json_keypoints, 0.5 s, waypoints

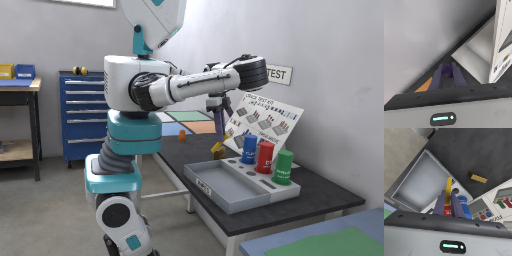R 358 -155 147, 18 -12 -98, 69 72 4, 17. L 679 286 69, 48 -31 -82, -54 -84 0, 26. Base. Camera -148 -1114 489, 35 89 -28, 94 -35 8
{"right": {"points": [336.7, -140.9, 264.2, 345.0, -168.1, 146.2, 370.6, -141.5, 147.6]}, "left": {"points": [621.0, 323.0, 167.8, 666.5, 266.4, 69.5, 691.2, 304.8, 69.5]}, "base": [0.0, 0.0, 0.000]}

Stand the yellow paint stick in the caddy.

{"right": {"points": [341.3, -168.4, 237.1, 405.8, -217.9, 147.1, 420.7, -188.0, 147.6]}, "left": {"points": [621.1, 323.1, 167.7, 667.1, 267.5, 69.4, 690.6, 304.0, 69.3]}, "base": [-0.2, 0.0, 0.000]}
